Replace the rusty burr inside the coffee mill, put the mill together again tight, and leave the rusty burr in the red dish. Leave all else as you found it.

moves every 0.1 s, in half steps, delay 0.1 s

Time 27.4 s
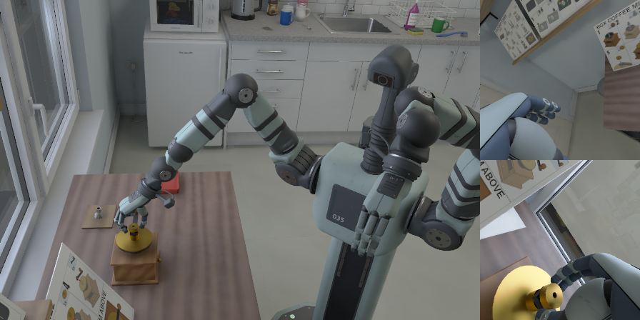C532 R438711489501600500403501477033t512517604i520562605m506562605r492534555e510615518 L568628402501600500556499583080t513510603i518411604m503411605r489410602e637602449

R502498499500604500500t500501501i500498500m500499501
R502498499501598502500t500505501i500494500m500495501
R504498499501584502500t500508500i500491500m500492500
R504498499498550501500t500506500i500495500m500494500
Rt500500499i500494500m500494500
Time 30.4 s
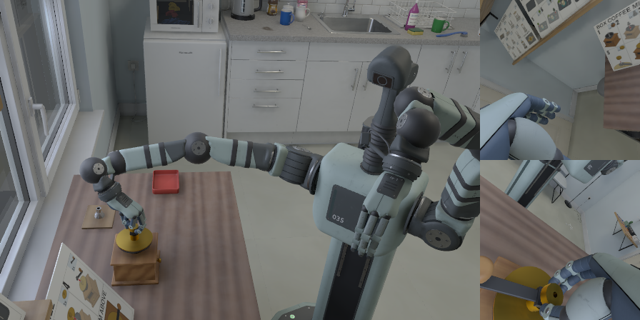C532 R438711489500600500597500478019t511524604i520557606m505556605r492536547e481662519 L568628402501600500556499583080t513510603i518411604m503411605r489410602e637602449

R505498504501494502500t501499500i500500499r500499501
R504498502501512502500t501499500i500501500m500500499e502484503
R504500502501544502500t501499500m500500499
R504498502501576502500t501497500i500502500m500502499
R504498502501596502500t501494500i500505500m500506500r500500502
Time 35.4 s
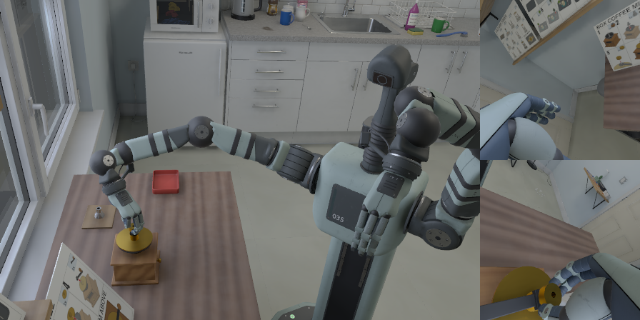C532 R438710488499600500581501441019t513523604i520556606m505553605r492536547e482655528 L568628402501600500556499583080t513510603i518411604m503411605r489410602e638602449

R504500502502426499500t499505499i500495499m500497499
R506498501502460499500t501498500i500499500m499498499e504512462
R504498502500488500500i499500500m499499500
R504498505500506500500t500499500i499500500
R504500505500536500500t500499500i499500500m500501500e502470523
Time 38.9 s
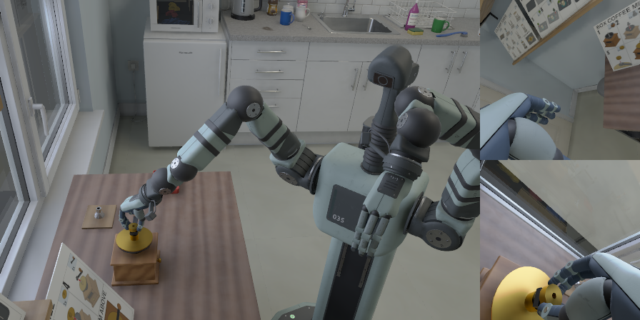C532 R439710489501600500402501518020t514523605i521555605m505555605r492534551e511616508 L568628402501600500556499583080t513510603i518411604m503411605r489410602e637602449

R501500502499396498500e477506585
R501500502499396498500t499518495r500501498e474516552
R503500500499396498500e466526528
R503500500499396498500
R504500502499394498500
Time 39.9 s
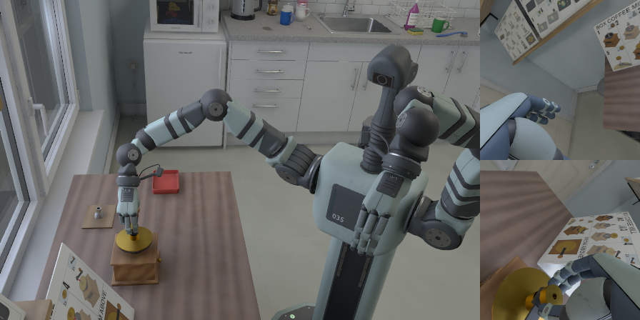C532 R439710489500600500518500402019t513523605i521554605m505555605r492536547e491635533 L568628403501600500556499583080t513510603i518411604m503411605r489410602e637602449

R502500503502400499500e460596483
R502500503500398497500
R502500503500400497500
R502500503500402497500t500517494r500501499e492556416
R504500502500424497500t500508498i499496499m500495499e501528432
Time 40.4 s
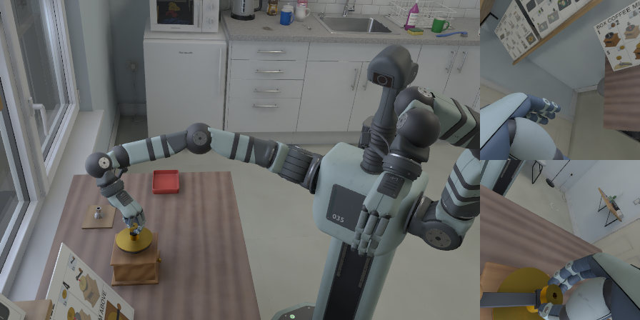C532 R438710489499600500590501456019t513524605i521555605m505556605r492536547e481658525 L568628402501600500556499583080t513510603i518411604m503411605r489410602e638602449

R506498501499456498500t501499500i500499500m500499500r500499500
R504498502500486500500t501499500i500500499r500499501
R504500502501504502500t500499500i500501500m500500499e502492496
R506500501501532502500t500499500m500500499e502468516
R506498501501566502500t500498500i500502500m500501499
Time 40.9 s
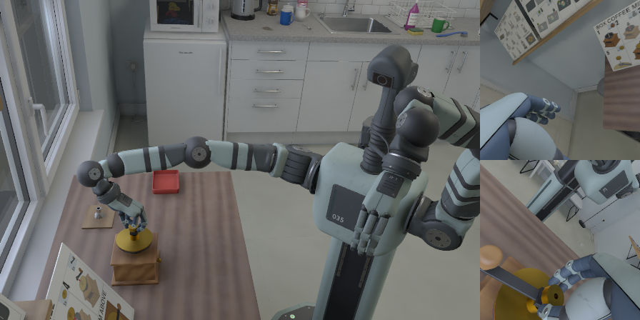C532 R438710489500600500600500490022t513522605i521556605m505558606r492535547e482661516 L568628403501600500556499583080t513510603i518411604m503411605r489410602e637602449

R504498502500590500500t500494500i500504500m500504500r500500501
R504498502500600500500i499505500m500506500r500499504
R503498500500602500500m500505500r500498505
R504498499500604503500m500501500r500499505
R504498499500604503500m500498500r500500504
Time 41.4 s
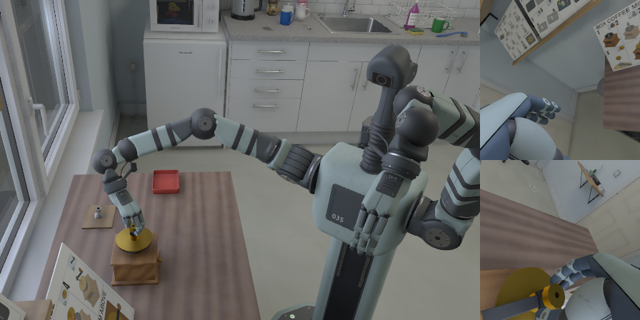C532 R438710489501600501563500422034t513517605i520562606m505564605r492534551e486645533 L567628403501600500556499583080t513510603i518411604m503411605r489410602e638602449

R504496499501602502500
R503498500501602502500
R502498499501602502500r500500501e544446515
R501498502500602503500t500501500e546434468
R500496500500604503500e547426422
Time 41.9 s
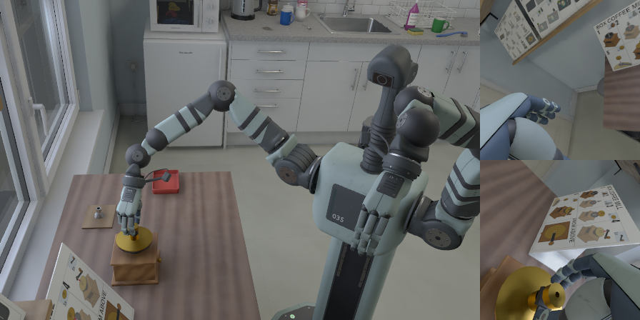C532 R439711489501600501472501404034t513516605i520562606m505562605r492534555e498630546 L568628403501600500556499583080t513510603i518411604m503411605r489410602e637602449

R502494499500604503500e548432384
R503494498501602502500e547450367
R503496498501602502500
R502498499500604503500
R501498502500604503500
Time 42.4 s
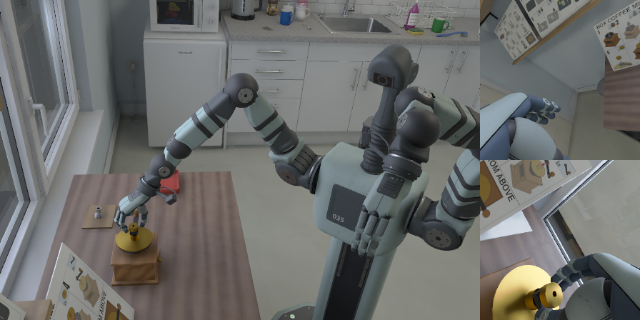C532 R439710489501600501406501467033t513517605i520562606m505562605r492534555e510615519 L568628402501600500556499583080t513510603i518411604m503411605r489410602e637602449

R500498500500604503500t500501500i500499500
R502496499500600503500t500505500i500495500m500496500
R503496498498594501500t500508500i500492500m500493500
R504498499500568500500t500505500i500494500m500490500
R503500500500532500500t500500499i500494500m500495500
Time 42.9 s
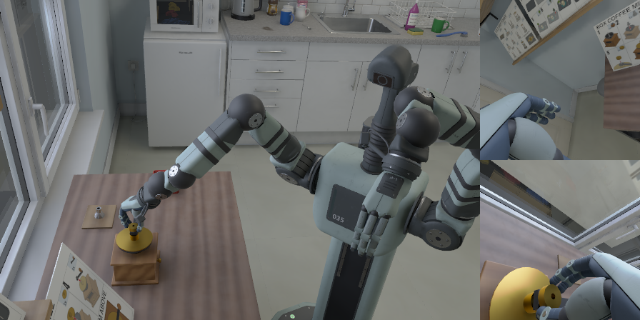C532 R439710489500600500417500556026t512520605i520558606m505559605r492534555e513620497 L568628402501600500556499583080t513510603i518411604m503411605r489410602e637602449

Rt501502500i500498500m500500499
R501498502t502509498i499496499m500498499r500500499
Rt502517496i499494498m500495498r500500497
R503498500500498500500t503517495i499493497m500494498
R501498502500472500500t503517495i499492497m500493497
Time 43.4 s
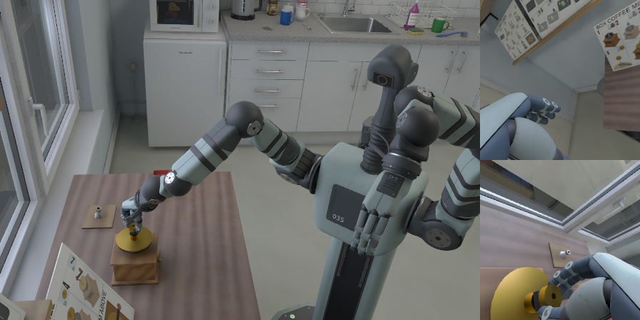C532 R439710489500600500426501567021t511521605i520555606m505555605r492534554e512622494 L568628403501600500556499583080t513510603i518411604m503411605r489410602e637602449

R500498503500438500500i498491498r500500498
R500498503500414500500t503518495i498491498r500500498
R501498502499402498500r500500498
R501500502499398498500i499490497r500500498
R501500502499396498500t500518495r500500498
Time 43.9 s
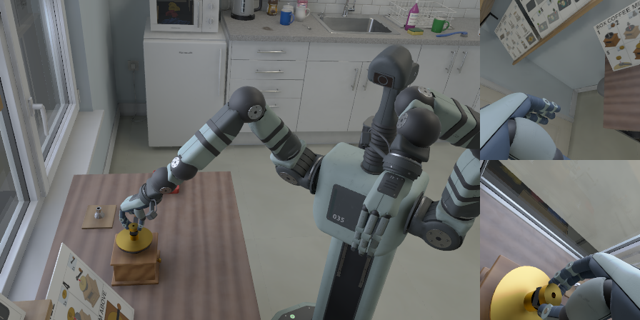C532 R439710489501600500401501515019t513522604i520555606m505553604r492534551e513616506 L568628403501600500556499583080t513510603i518411604m503411605r489410602e637602449

R503500500499396498500
R503500500499396498500r500501498e466520568
R503500500499396498500e460530540
R503500500500396500500
R503500500500396500500
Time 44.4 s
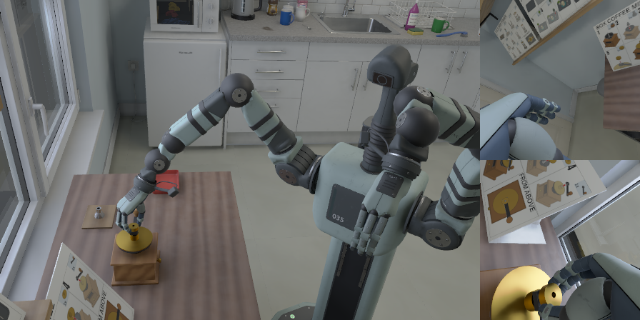C532 R438710489501600500431501428019t512523605i520555606m506554604r492535548e505618526 L568628403501600500556499583080t513510603i518411604m503411605r489410602e637602449

R504500499499396498500m499493498r499501499
R504502499499396498500
R504502499499396498500
R504500499499400498500
R504502502502404499500e453602501
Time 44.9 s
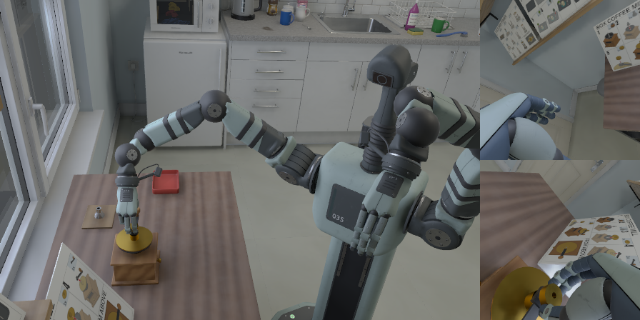C532 R438710489500600500520500402019t512523605i520555606m505553605r491536547e490636533 L568628403501600500556499583080t513510603i518411604m503411605r489410602e638602449

R502500503502406499500e464590482
R504498502500402497500
R502500503499400498500
R502500503500402500500t501516495e492556413
R504500502502424499500t500507498i499494498m500496498e501530429
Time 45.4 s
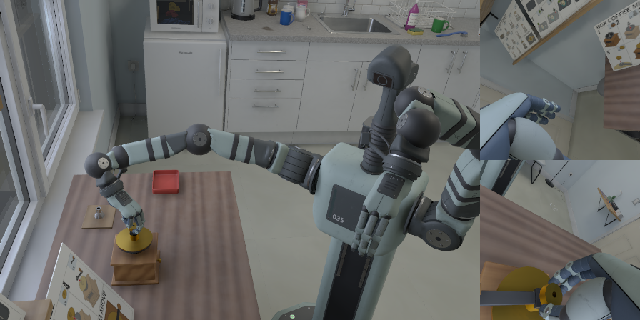C532 R438710489499600500590501456019t512524604i520556606m504555605r491536547e481659524 L568628402501600500556499583080t513510603i518411604m503411605r489410602e638602449

R506500501500458497500t501499500i500499500m500499500
Rt501499500e504496482
R504498502501504502500t501499500i500501500m501500500
R504498502501534502500t501499500m500500499
R504500502501568502500t501498500i500501499m500500499e505454549
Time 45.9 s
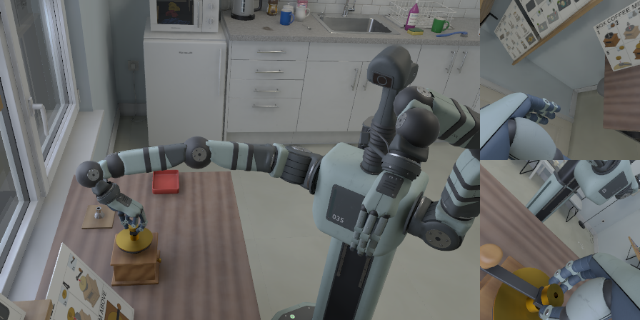C532 R438710489500600500600500490023t511522604i521557606m504557606r491536547e482661516 L567628403501600500556499583080t513510603i518411604m503411605r489410602e637602449

R504498499501592502500t501495500i500505500m500503499r500500501
R504498499501602502500t501494500m500505500r500499504
R504498499501604502500t501496500m501504500
R504498499501606502500i499501500m501502500r500499505
R504498499501604502500r501499504
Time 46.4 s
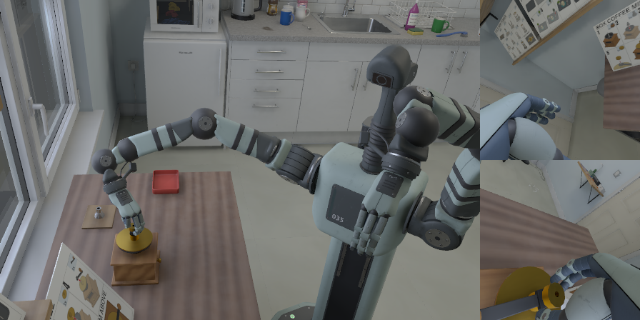C532 R438710489500600501563500422033t512516605i521562606m505562605r491535550e486645533 L567628403501600500556499583080t513510603i518411604m503411605r489410602e637602449

R504498499500602500500m500499500r501499504
R503498500500602503500
R501498502502604503500e545442513
R501496502501602502500e546430471
R503494500500602503500e545428433
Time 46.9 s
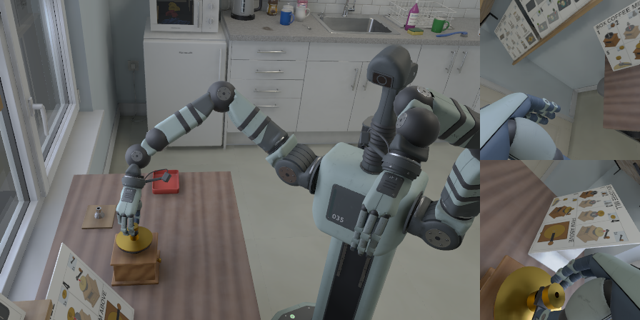C532 R438710489501600501472501404034t513516604i520562606m505562605r492534555e497631547 L568628403501600500556499583080t513510603i518411604m503411605r489410602e637602449

R503496500500604503500e546432395
R502496499500604503500e545446371
R502496499500604503500
R502496499501604502500
R501496502500604500500
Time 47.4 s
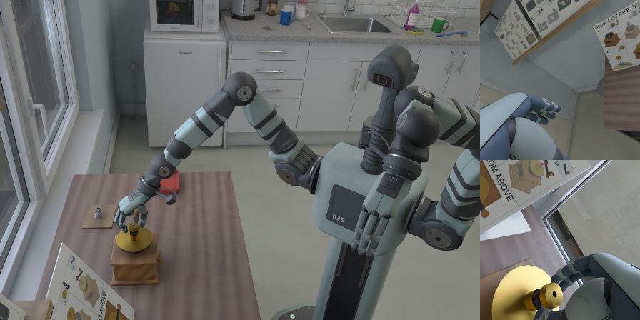C532 R439710489500600500405501468034t513516604i520562606m505562605r492534555e509615521 L568628402501600500556499583080t513510603i518411604m503411605r489410602e637602449

R501498502498602501500i500498500
R502498499500600503500t500504500i500495500m500496500
R503498498501594502500t500508500i500494500m500493500
R504498499501568502500t500510500i500493500m500490500
R503498500498532501500t500499500i500493500m500495500
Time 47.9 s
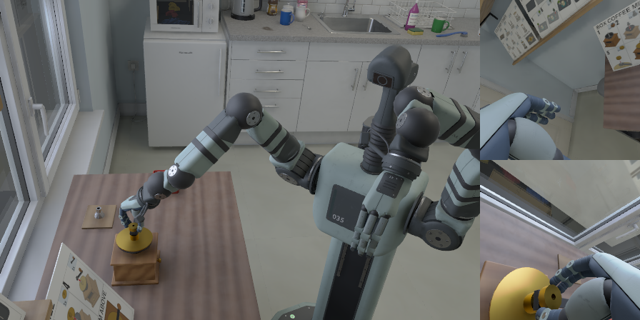C532 R438710489500600500417500556027t513519605i520558606m505559605r492534555e511621498 L568628402501600500556499583080t513510603i518411604m503411605r489410602e637602449

Rt501501500i500498500m500500499
R502498503500500500500t502509497i500496498m500498498
R503498500t502517496i499494498m500495498r500500498
R503498500500478500500t501512497i499496498m500497499
R501496502500444500500t501509498i499496499r500500497
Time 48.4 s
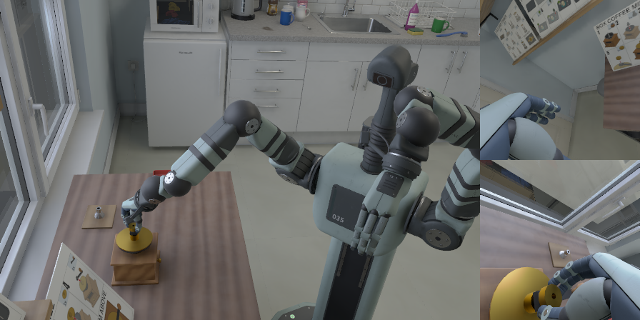C532 R439710489500600500426500567020t512522604i520555606m505554604r492534555e511623496 L568628403501600500556499583080t513510603i518411604m503411605r489410602e637602449

R501498502500416500500t501510497i499494498m500497499
R501498502499402498500t501512497m500496499r500500498
R501498502499398498500i499493498r500500498
R503498500499398498500t501514496i499492498m500495498r500500498
R503500500499396498500t501515496i499491498m500494498r500500498e477504585
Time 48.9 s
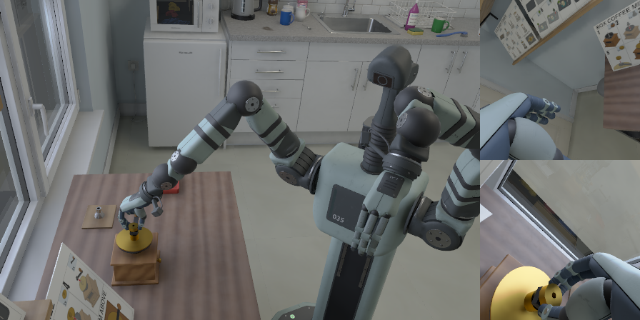C532 R439710489501600500400501500020t513522604i520556605m505554605r492534551e511615513 L568628403501600500556499583080t513510603i518411604m503411605r489410602e637602449

R503500500499396498500t501516495i499490497r500500498e474514555
R504498499498396501500r500501498e468526527
R504500499500396500500
R504500499499396498500
R504498499499396498500
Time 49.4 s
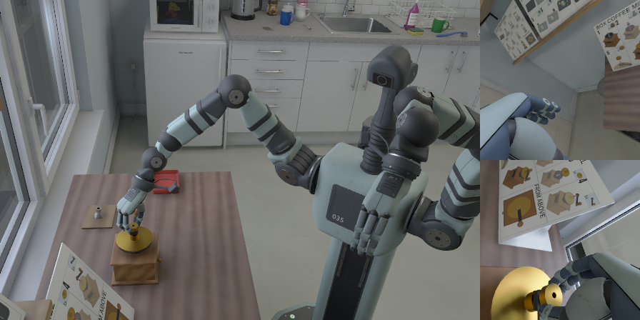C532 R438710489500600500442500418019t513523604i520555605m505554605r492535548e504620527 L568628402501600500556499583080t513510603i518411604m503411605r489410602e637603449

R504498499499396498500m500494497r499501499
R506500498499396498500
R507500500499398498500
R506500501502400499500e448602501
R505498504502400499500e461592485
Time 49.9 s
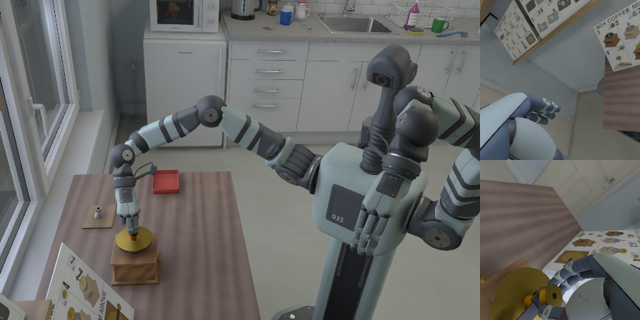C532 R438710488500600500534500406019t512522604i520554605m505553604r491536547e488640533 L567628403501600500556499583080t513510603i518411604m503411605r489410602e637602449

R505496504499400498500
R505496504499400498500
R505498504502400499500e492552416
R506496501502424499500
R506492501499462498500e502510463
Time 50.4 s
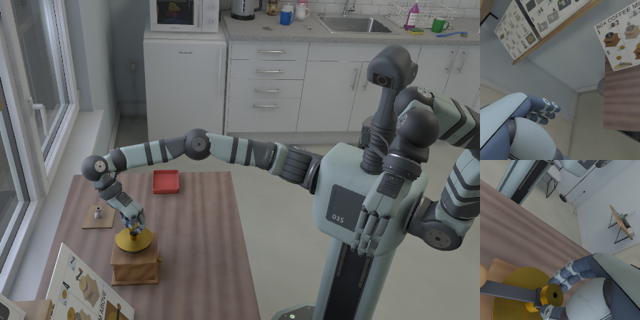C532 R438710489499600500596501472019t511524604i520555605m506555604r491536547e481660521 L568628402501600500556499583080t513510603i518411604m503411605r489410602e638602449

R505492504t505515496m499492497e502494486
R505490504e502490493
hold
hold
hold
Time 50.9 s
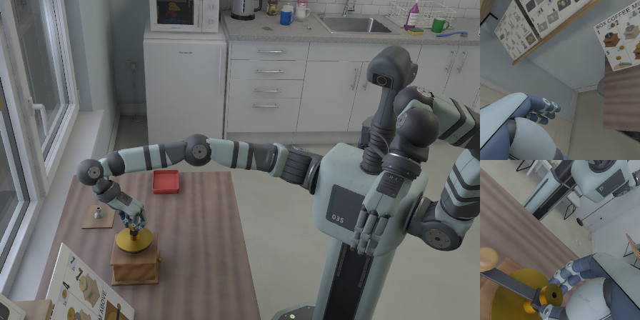C532 R438709489500600499599499489019t512523604i520555605m505554604r491536547e482660517 L568628403501600500556499583080t513510603i518411604m503411605r489410602e637603449

hold
R507468500501506502500
R515444496502512503500e509452508
R538450487502516503500e518424524
R563472477501520502500t501516495m500495498e525416534
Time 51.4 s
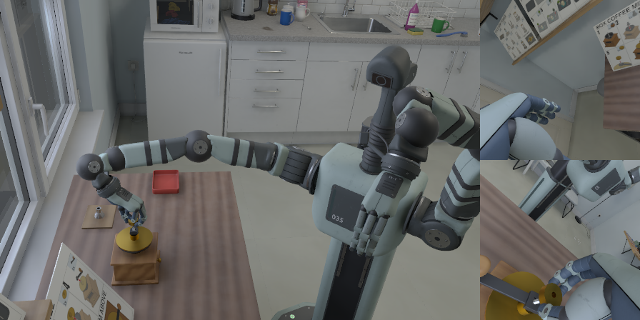C532 R439704489500600500599500484019t514523604i520555605m505553604r491536547e483655518 L567628403501600500556499583080t513510603i518411604m503411605r489410602e637602449

R583488470500522500500
R593496464500522500500
R599504462500524500500
R599510462500524500500
R593524467499526498500
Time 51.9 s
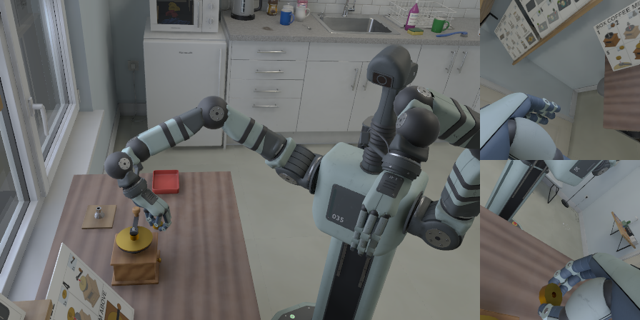C532 R460701480499600501594501465019t513523604i520555605m505553604r491536547e493632525 L568628403501600500556499583080t513510603i518411604m503411605r489410602e637602449

R586544471499528498500
R568568477500528500500
R547584482500526500500
R527594492500526500500
R513600498498524501500
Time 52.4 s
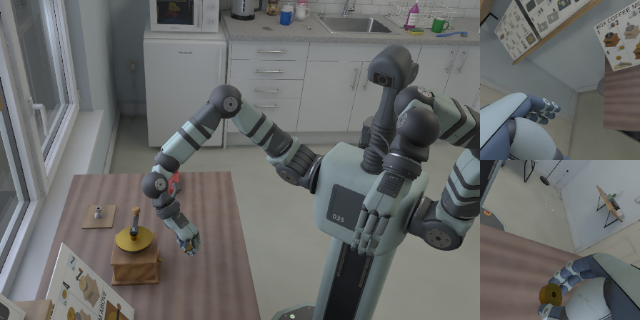C532 R479715473500600501582501443019t513523604i520555605m505553604r491536547e499625521 L568628403501600500556499583080t513510603i518411604m503411605r489410602e637602449

R506600501498522501500
R504596502500520500500
R504582502500518500500
R503562500498514501500
R503544500
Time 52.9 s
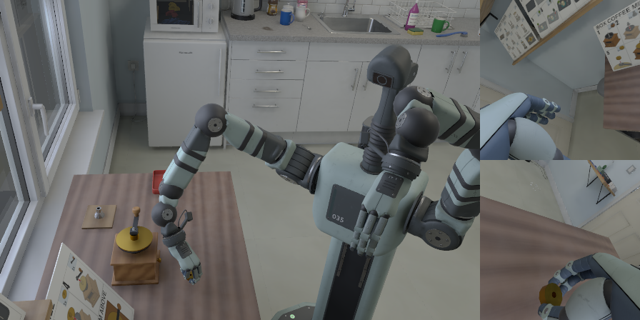C532 R481741472501600501569501428019t513523604i520555605m505553604r491536547e490637516 L567628403501600500556499583080t513510603i518411604m503411605r489410602e637602449

R503532500
R502520503
hold
Rt500516495
hold
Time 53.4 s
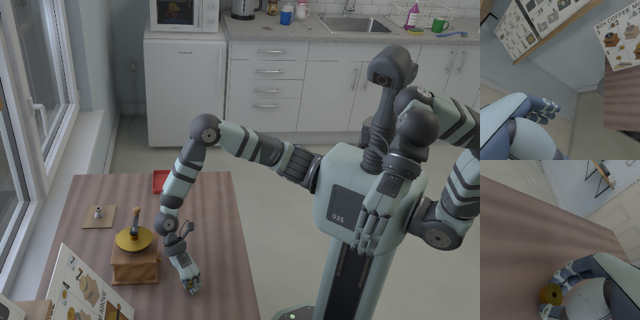C532 R481749472500600501567500426019t513523604i520555605m505553604r491536547e488643515 L568628403501600500556499583080t513510603i518411604m503411605r489410602e637602449

Rt500514496
Rt501506498i499496499m500498499
R502498499501498502500t501500500i500501500m500499500
Rt501499500m500501500
R503500500500502500500i500501500
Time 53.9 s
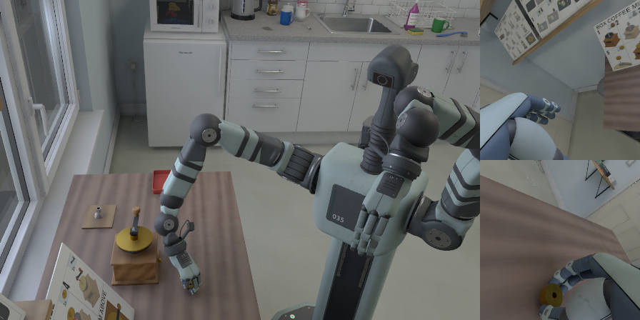C532 R481749472500600501567501426021t512522604i520556605m505554604r491536547e488643515 L568628403501600500556499583080t513510603i518411604m503411605r489410602e637602449

R503500500500502500500t500499500i500501500m500501500
R503498500500498500500t500499500i500502500m500502500
R503498500500498500500t500495500i500506500m500506500r500499501
R503498500500502500500t500492500i500508500m500509501r500499504
R503482500t500494500m500508501
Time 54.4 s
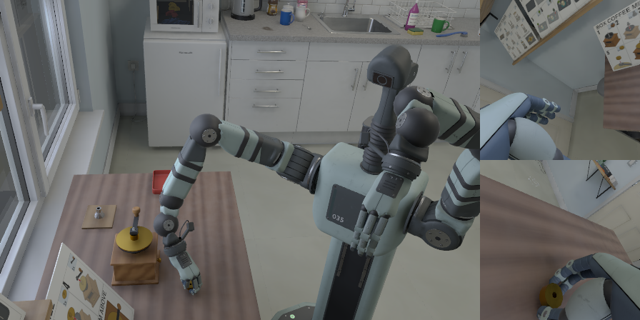C532 R481750472500600501568501426026t513519604i520559605m505557604r491536547e488643514 L568628403501600500556499583080t513510603i518411604m503411605r489410602e637602449

R501460502r501499505
R503446500r501499505
R503442500
R503448500m500501500
R501462502
